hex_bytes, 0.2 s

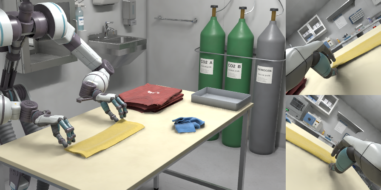R -336 731 1680, 50 79 -36, 65 -62 -45, 29, tips 22 34 153, 30 84 154, 6 84 155. L -125 730 1997, 51 79 -34, -65 62 44, 29, tips 21 -33 153, 30 -82 154, 6 -83 154. Base. Camera 764, 0 29 96, 100 0 0

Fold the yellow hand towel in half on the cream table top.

7FC7C47A380F805804AC38008008008008008008008008007FF8227BF7F280780DB5080780C7FC800800800800800800800800800
